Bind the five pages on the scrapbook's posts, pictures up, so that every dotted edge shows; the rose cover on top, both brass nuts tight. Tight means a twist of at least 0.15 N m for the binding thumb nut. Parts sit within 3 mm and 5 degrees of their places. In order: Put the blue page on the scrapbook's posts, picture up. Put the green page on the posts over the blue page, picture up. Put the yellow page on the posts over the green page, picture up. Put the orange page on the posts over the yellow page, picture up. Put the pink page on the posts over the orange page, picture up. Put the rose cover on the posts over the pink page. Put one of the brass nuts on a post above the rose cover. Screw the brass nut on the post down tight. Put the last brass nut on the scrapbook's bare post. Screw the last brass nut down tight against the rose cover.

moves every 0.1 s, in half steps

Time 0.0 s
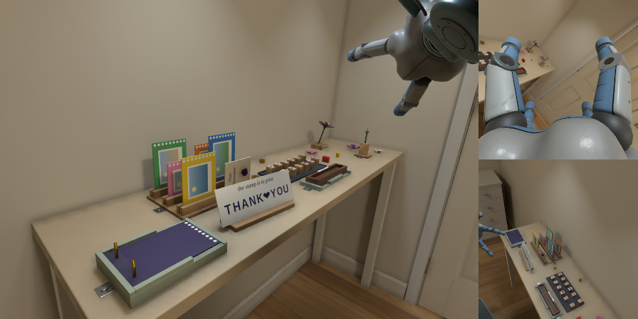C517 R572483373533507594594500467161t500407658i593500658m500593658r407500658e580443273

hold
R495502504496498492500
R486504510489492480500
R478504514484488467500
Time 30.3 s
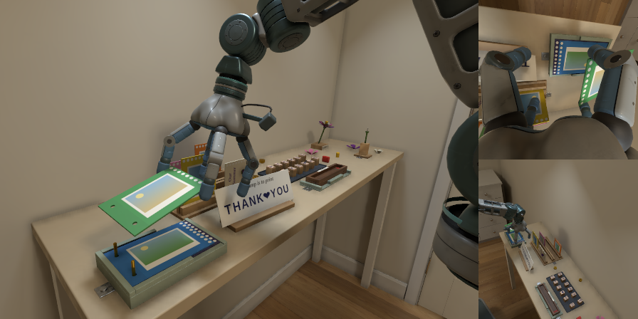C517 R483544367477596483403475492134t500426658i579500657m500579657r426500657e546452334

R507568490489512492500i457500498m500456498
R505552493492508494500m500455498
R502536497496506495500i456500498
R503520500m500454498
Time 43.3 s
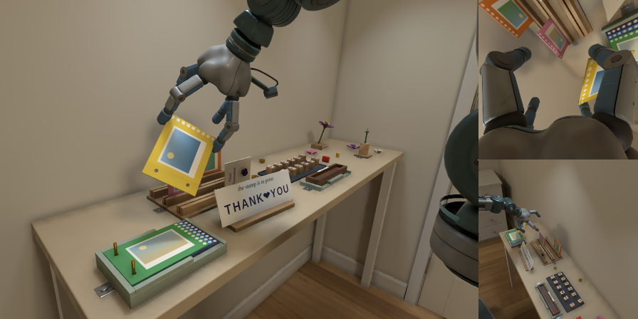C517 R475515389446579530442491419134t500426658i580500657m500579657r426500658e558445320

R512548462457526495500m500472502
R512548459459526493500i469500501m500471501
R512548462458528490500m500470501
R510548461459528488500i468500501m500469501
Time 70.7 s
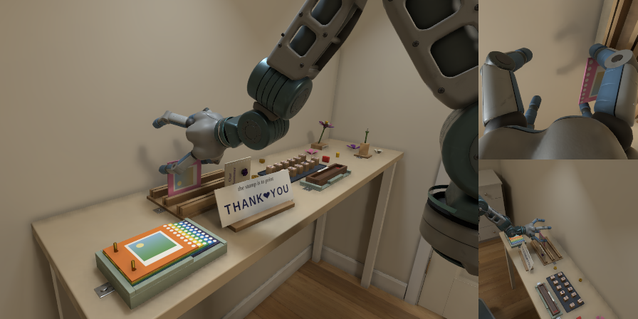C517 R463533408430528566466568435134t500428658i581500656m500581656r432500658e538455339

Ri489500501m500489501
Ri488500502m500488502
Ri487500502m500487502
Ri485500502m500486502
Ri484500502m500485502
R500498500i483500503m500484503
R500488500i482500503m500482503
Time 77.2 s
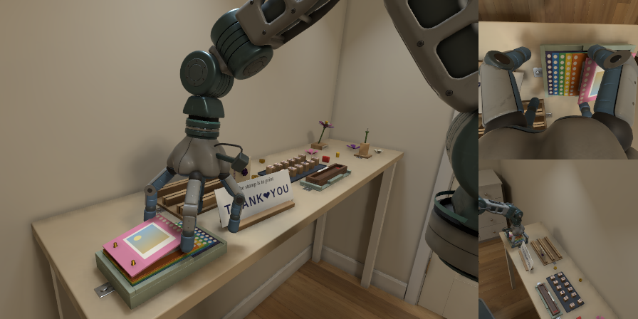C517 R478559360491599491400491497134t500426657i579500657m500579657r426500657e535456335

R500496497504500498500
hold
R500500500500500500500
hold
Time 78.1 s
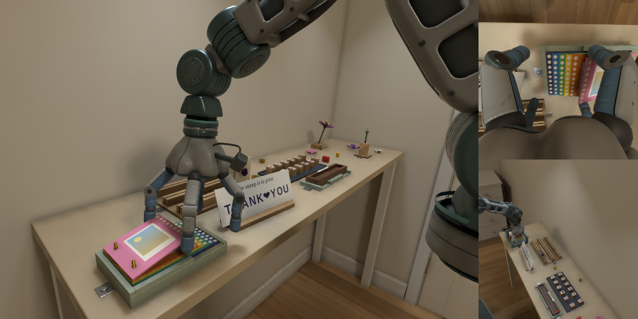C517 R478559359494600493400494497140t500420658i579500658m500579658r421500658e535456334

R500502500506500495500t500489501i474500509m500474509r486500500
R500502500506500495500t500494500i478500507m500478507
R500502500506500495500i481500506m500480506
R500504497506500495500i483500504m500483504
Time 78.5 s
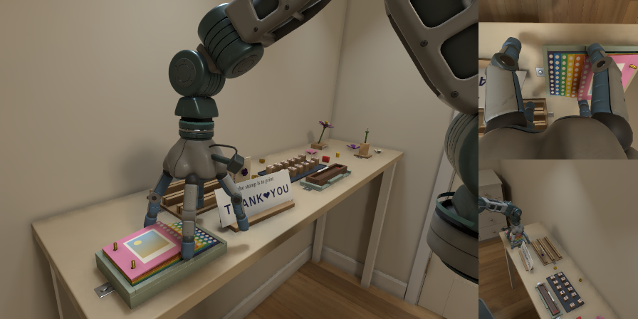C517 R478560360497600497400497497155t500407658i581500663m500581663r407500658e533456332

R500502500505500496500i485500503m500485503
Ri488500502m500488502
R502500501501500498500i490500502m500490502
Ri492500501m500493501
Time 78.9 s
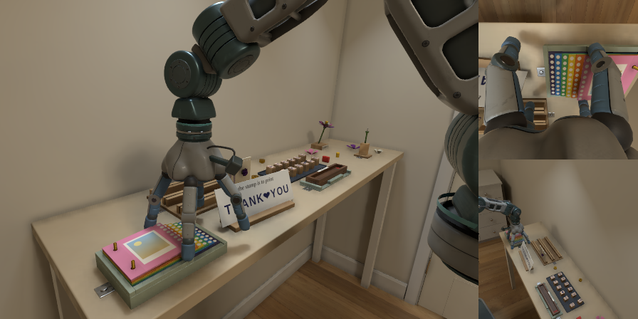C517 R478560360500600500400500497156t500406658i582500663m500582663r407500658e532456331

R503500502i495500500m500495500
R504500505i497500500m500497500
R504500505i499500499m500499499
Ri501500499m500501499
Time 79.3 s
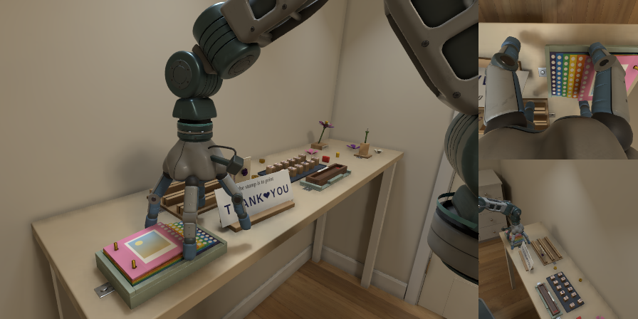C517 R479560360500600500400500497158t500406658i583500661m500583661r407500658e532456331

Ri503500499m500503499
Ri505500499m500504499
Ri506500498m500505498
Ri507500498m500507498
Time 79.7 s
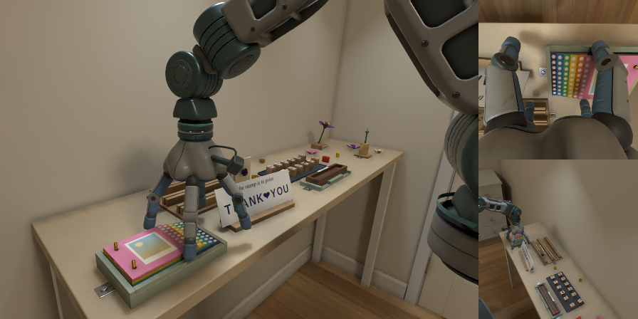C517 R479560360500600500400500497161t500406658i587500660m500587660r407500658e532456331

R500494500i506500498m500506498
R502482501i504500498m500505498
R502466504502496501500
R506456509504490505500
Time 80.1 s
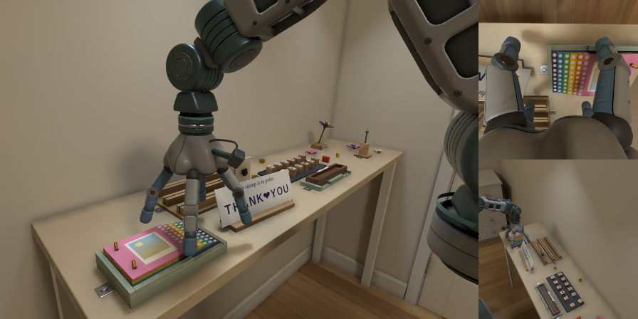C517 R479556361500600500400500496161t500406658i593500658m500593658r407500658e534455330

R508448516507484507500
R513444524510480510500
R517444531515472510500
R521446539520464514500
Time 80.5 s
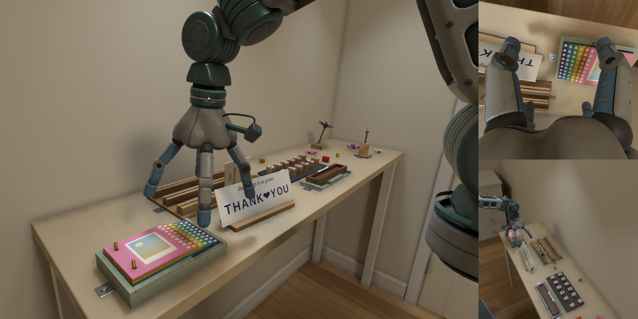C517 R481545366492599507402493480161t500406658i593500657m500594657r407500658e543449327

R524454546524460514500
R526462550527458514500e551482480
R526470550531456512500
R526474550532456510500
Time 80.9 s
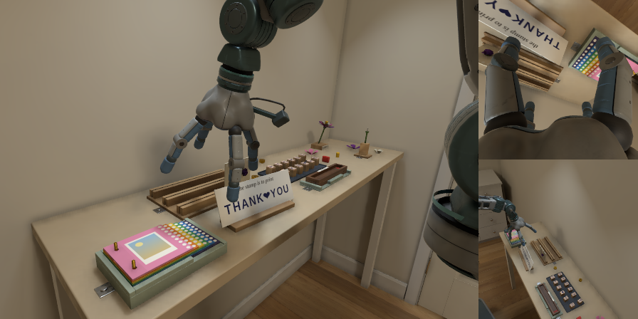C517 R486536377477595521415491449161t500406658i593500657m500594657r407500658e555445323

R528474554535456510500
R528474554536458508500
R526474550537460506500
R526476550538460505500
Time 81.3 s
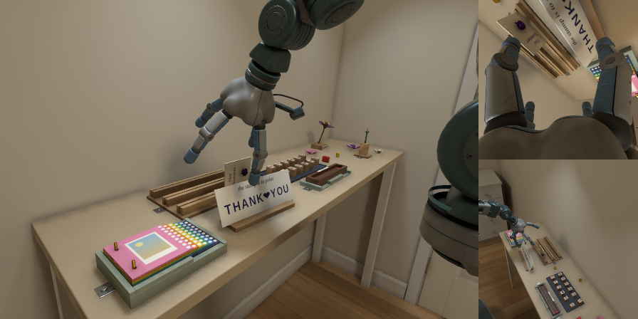C517 R492530388462585536436503424161t500406658i593500657m500594657r407500658e565443322

R528478551542462503500
R529478552543464501500
R526480553543466501500
R527488556544468499500
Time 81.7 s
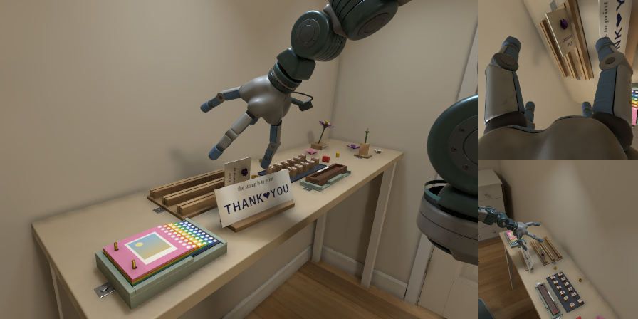C517 R497525400449571548459528414161t500406658i593500657m500594657r407500658e573443322

R524498556543472498500
R518508554536476498500
R514516549530482499500
R509520543526486498500
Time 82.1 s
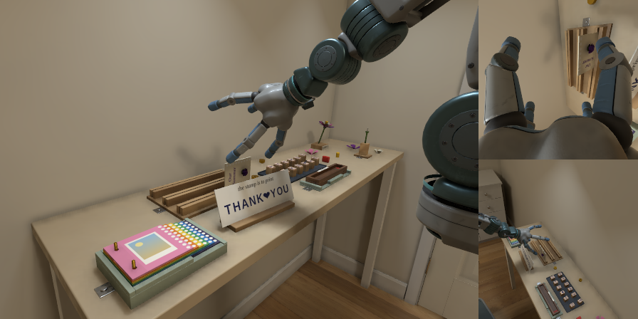C517 R501526412440558556475552419161t500406658i593500657m500594657r407500658e574443331

R503522531518492498500
R497522522510496500500
R495516514
hold
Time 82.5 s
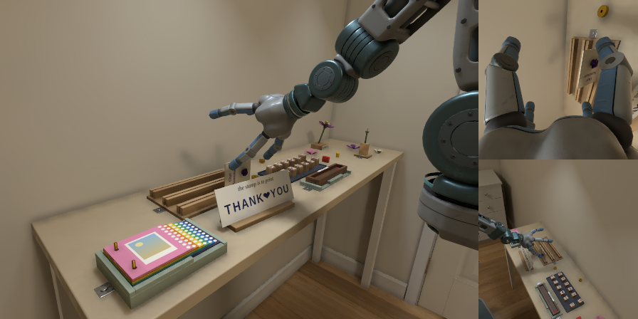C517 R501530417438553558479560423161t500406658i593500657m500594657r407500658e572444340

hold
hold
R492510504505498503500
R486518510509498509500
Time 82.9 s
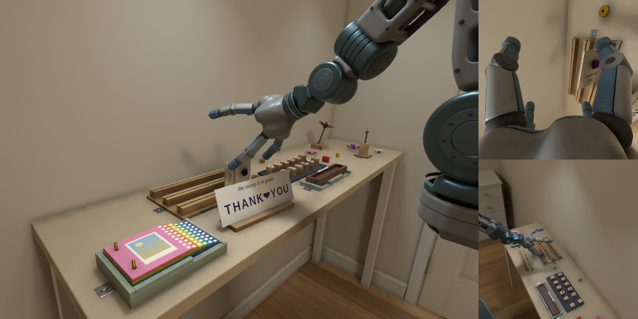C517 R500531417437552559478561424161t500406658i593500657m500594657r407500658e571444341

R485520511509500511500
R488516511511500512500
R490514510512500514500
R492514511512500514500
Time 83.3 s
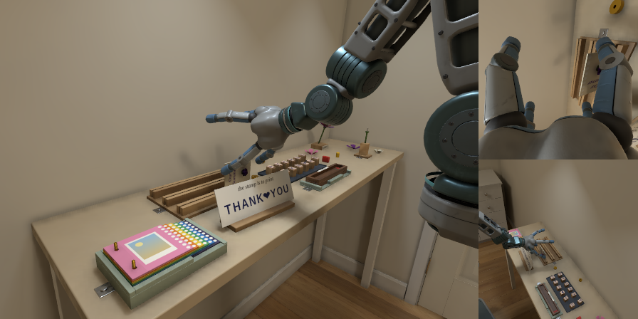C517 R497534420433541562473564428161t500406658i593500657m500594657r407500658e566447351

R493512507512500511500
R494510505509500509500
R495508504505500506500
R498506503504500505500
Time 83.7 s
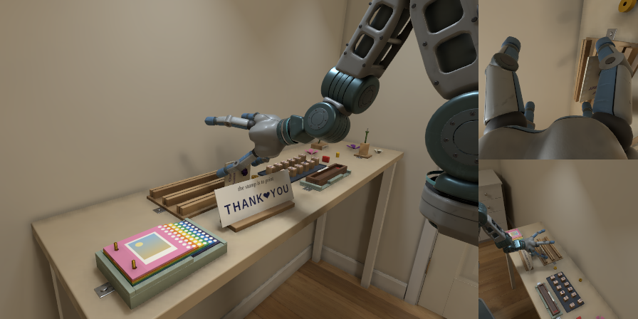C517 R496536422431532565469567433161t500406658i593500657m500594657r407500658e562450359

hold
hold
hold
Rt500506500i494500500m500494500r506500500
Rt500512500i488500500m500488500r512500500
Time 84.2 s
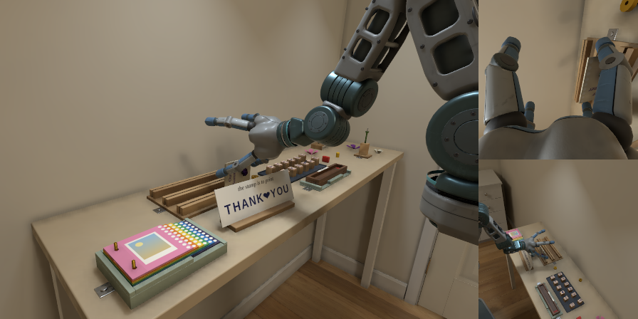C517 R496537422431531565468567433161t500408658i592500657m500592657r408500658e562451360

Rt500511500i488500500m500488500
Rt500505500i496500500m500496500r504500500
Rt500505501i491500502m500491502r508500502
Rt500512503i479500504m500479504r520500504
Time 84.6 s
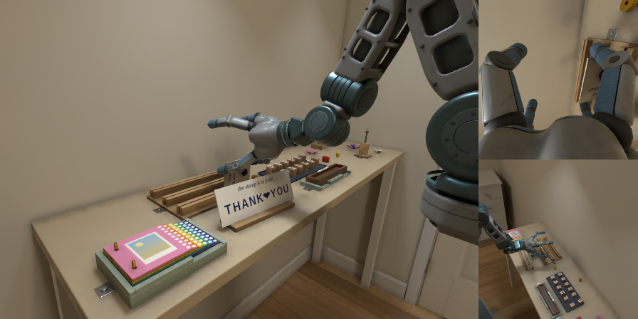C517 R496537422431531565468567433146t500418658i583500658m500583658r418500658e562451360

Rt500521503i465500503m500465503r534500503
Rt500519502i464500502m500464502r532500501
Ri467500501m500467501r520500499
Rt500485497i503500498m500502498r476500496
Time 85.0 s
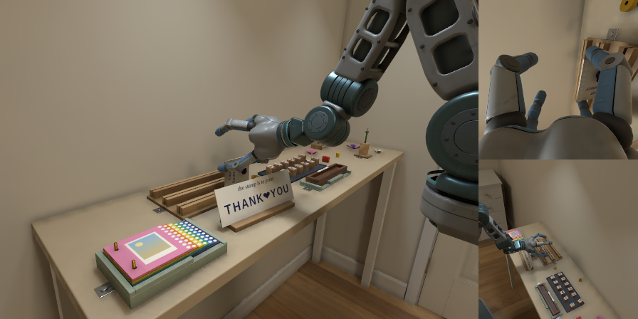C517 R496537422431531565468567433117t500440661i575500660m500576660r451500661e562451360

Ri504500497m500504497
Rt500484497i505500497
Ri502500498m500502498
Rm500500499
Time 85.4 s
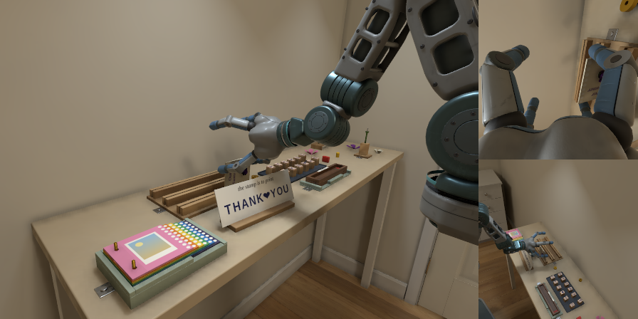C517 R496537422431531565468567433139t500422658i580500657m500580657r424500658e562451360

hold
Ri499500500
Ri498500501m500498501
R500498500i497500501m500497501
R500486500i496500502m500496502
R500474500
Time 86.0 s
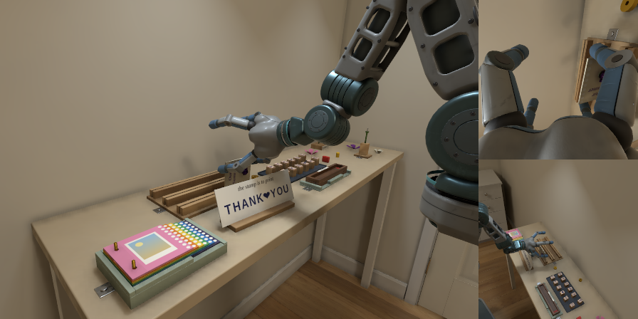C517 R496536422431531565468567433141t500421658i582500656m500581656r422500658e563450359

R500464497494500501500i495500502m500496502
R498456496490502500500m500495502
R498446496484504501500i494500501
R497438490476504503500
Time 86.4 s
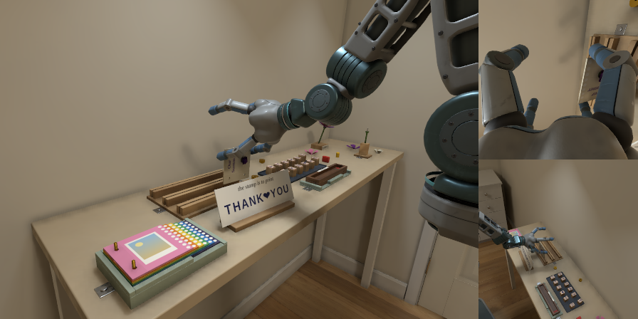C517 R495528421431534564467564430141t500421658i581500657m500581657r422500658e568446348

R495434489469506503500i494500501m500494501
R495434487462510502500
R492444480457514502500i494500501
R492458473453516501500m500493501
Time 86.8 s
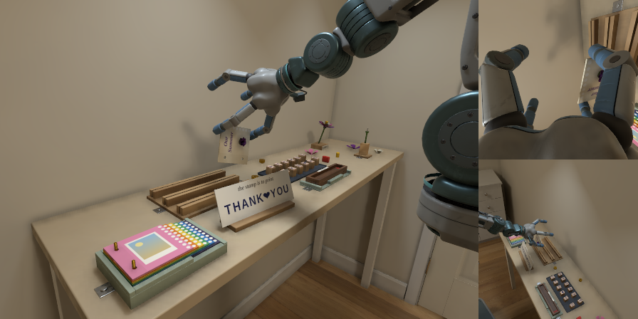C517 R494513418434550557460540418140t500421658i580500657m500580658r422500658e574443332

R489478463451518500500
R485496455452518498500
R482514449455520498500
R480530445456522496500i493500501
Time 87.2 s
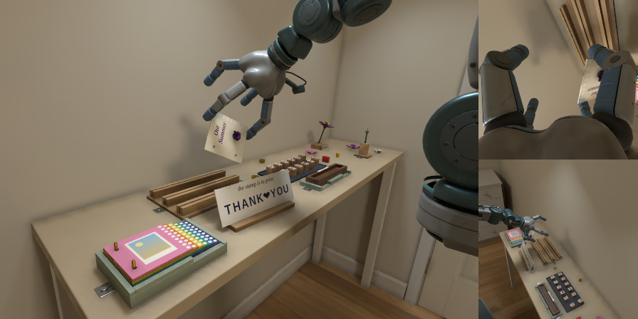C517 R492511410440566546450514415140t500421658i580500657m500580658r422500658e573443328

R479540439456524496500m500493500
R479546436456526493500
R479548436457528492500i493500501
R476548437460528491500m500493501
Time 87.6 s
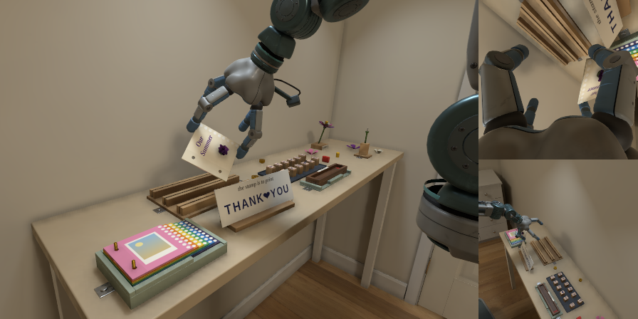C517 R487522394452582531432487428139t500421658i580500657m500579657r422500658e567443328

R476548437461528490500
R479548436461530490500
R479548436462532488500i493500501
R479548436464532485500m500493502
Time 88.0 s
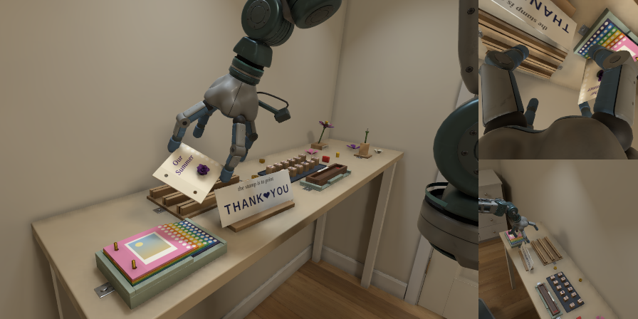C517 R483533380464592515416476451139t500421658i579500657m500579657r422500658e559445329

R476550437465532483500
R478550438468532483500i493500501
R480548442471530482500m500492502
R482546446473528483500
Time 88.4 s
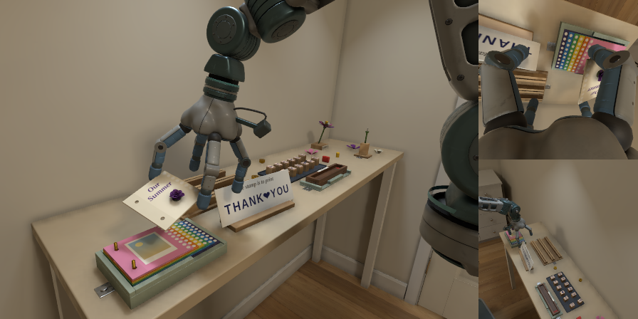C517 R479543366479598499405479478139t500421658i579500657m500580657r422500658e547448332

R485544455479524485500
R488538465484518488500
R491530474489514492500
R495524487492508494500i492500502
